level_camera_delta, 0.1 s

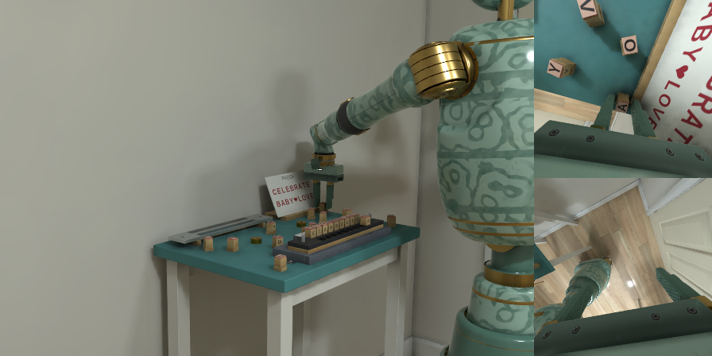R 728 96 2038, 0 100 0, 78 0 62, 110. L 170 409 1920, 0 100 0, -82 0 57, 30. Base. Camera 438, 0 17 99, 100 -1 0

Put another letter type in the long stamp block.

R500500500 L501500499
